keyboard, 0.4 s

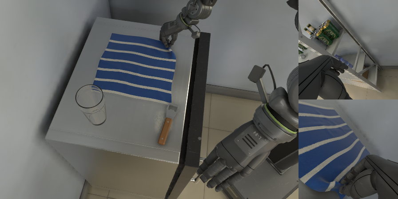R 83 750 693, 1 100 5, -100 1 4, 0, tips 13 30 105, 18 42 105, 3 44 106, -10 38 103, -23 40 92. L 143 455 135, 0 100 0, 83 0 56, 81, tips 13 10 103, 18 -89 104, 3 -90 105, -11 -90 102, -24 -88 86. Camera 775, 1 87 50, 100 -1 0

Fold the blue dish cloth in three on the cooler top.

R> a27 r19 s43 i11 l2 L> s1
